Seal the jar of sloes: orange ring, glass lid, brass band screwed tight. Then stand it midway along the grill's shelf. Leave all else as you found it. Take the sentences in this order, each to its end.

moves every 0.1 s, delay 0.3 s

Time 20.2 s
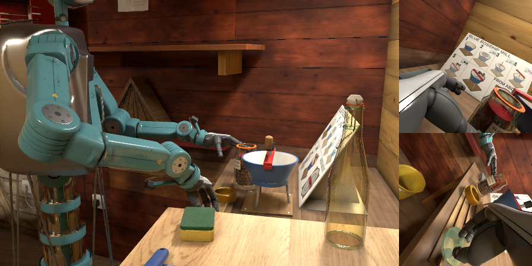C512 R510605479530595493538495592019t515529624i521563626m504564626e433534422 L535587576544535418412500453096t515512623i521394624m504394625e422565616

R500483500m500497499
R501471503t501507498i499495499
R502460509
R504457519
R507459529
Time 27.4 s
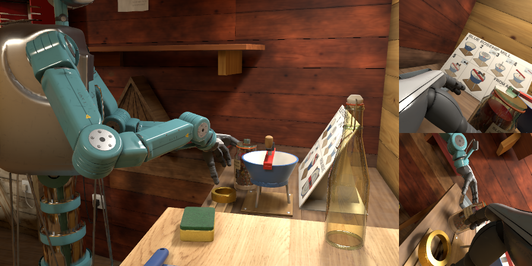C512 R520587522531594511532478592092t515494624i521600625m504600625e449550443 L535587576544535418412500453096t515512623i521394624m504394625e422565616

R506515507495500514500 L512510477
R506518508495500516500 L513512474499500500500
R506518508494500516500 L512511475
R505517506495500514500 L511509478t500498501i500502501m500503500
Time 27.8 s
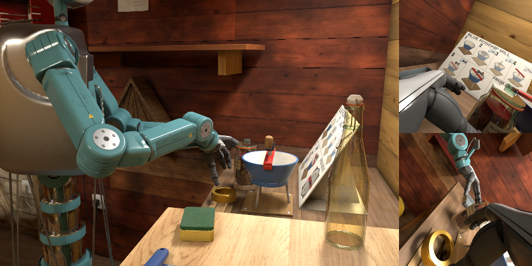C512 R521589523525596509533483593092t515494624i521600625m504600625e452550446 L537588573544535418412501453096t515512623i521394624m504394625e424565614

R503517504497500509500 L509507480t500492501i500508501m500508500
R501519503498500504500t501504500i500497500m500497500 L508507482500500500500t500489501i500511501m500512500e524481505
R501519502t501507500i500491500m500491500 L506507482t500488500i500513500m500512500e528475509
R501518501i500489500m500489500 L507507492t500489500i500502500m500512500e527474507
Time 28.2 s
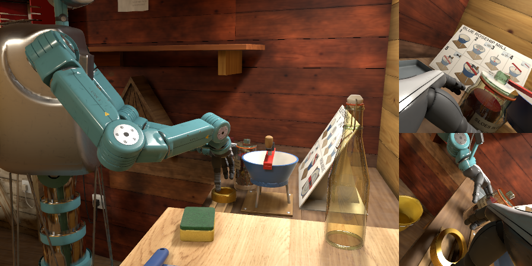C512 R523597525503600501535498594092t515494624i521600625m504600625e460550456 L542592563544534417412500453096t515512623i521395624m504394625e431560609

R500511500t500506500i500496500m500495500 L504504497t500495501i500502501m500500501e516484502
Rt500503500 Lt500485502i499509502m500502500e506494500
R500500500t500508501i500497500m500499500 Lt500470500i499518501m500505500
Rt500514501i500492500m500496500 Lt501468499i499519500m500509499
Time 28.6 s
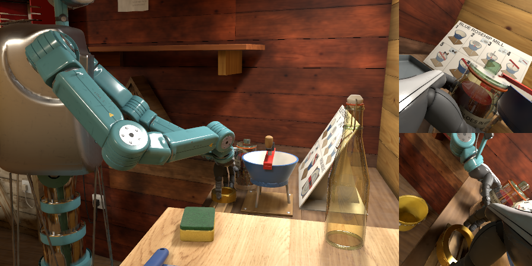C512 R523605526499600500535501594078t515500624i521592625m504593625e461551460 L545595557545534417412500453078t516499624i521406625m504406625e442551611

Rt500519500i500488500m500494500 Lt501466497i500521499m500511499
Rt500517500 Lm500511499
Rm500494500
R500495500t501515500
